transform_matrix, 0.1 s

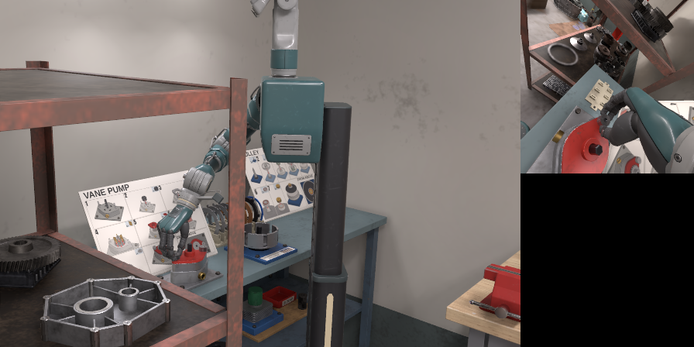R 349 5 96, 1 0 -100, 63 78 0, 15, tips 13 31 124, 24 63 126, 5 60 125, -10 42 56, -22 42 51. Base. Camera 138 1567 706, -2 -97 -23, -100 1 3
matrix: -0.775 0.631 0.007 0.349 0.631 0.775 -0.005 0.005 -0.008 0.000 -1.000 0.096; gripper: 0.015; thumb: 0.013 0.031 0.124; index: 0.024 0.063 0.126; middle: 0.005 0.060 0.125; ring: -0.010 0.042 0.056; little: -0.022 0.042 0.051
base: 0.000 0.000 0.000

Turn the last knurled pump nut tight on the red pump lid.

matrix: -0.400 0.916 0.008 0.345 0.916 0.400 -0.008 0.007 -0.011 0.004 -1.000 0.093; gripper: 0.000; thumb: 0.020 0.052 0.117; index: 0.022 0.051 0.121; middle: 0.006 0.051 0.121; ring: -0.010 0.043 0.056
